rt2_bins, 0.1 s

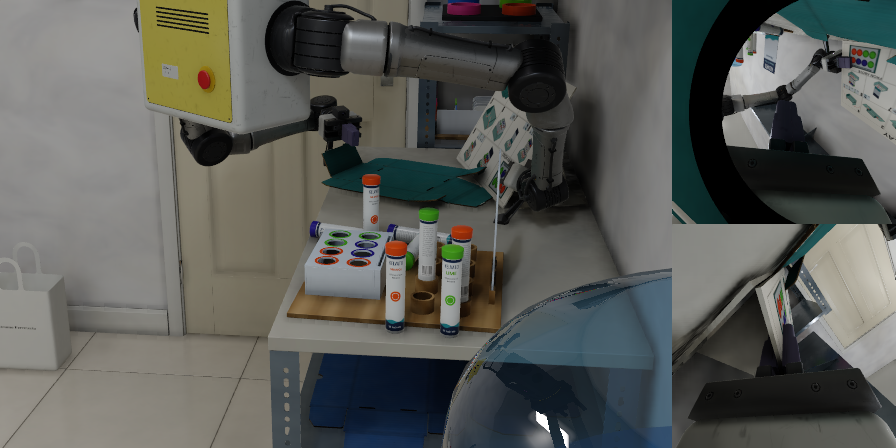R 586 -270 925, 55 82 -14, -68 54 49, 3. L 476 116 970, -34 -93 -13, 94 -35 2, 0. Base. Camera -1097 -1389 1528, 67 66 -34, 70 -71 0

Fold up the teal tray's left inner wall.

0 128 128 128 128 128 128 255 128 128 128 128 128 128 255 128 128 128
